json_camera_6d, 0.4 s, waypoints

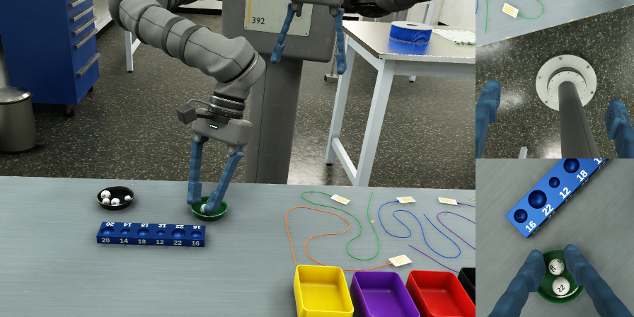R -63 77 798, -25 95 19, -83 -31 47, 24. L 146 -199 900, -6 88 47, -93 -22 30, 124. Camera 480, 6 -88 -47
{"right": {"position": [-0.063, 0.077, 0.798], "rotation": [-0.508, 0.036, -0.861, -0.825, -0.306, 0.475], "gripper": 0.024}, "left": {"position": [0.146, -0.199, 0.900], "rotation": [-0.364, 0.415, -0.834, -0.929, -0.219, 0.297], "gripper": 0.124}}

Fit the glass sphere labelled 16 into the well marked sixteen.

{"right": {"position": [-0.101, 0.044, 0.792], "rotation": [-0.666, 0.143, -0.732, -0.742, -0.225, 0.632], "gripper": 0.016}, "left": {"position": [0.146, -0.199, 0.900], "rotation": [-0.364, 0.415, -0.834, -0.929, -0.219, 0.297], "gripper": 0.124}}
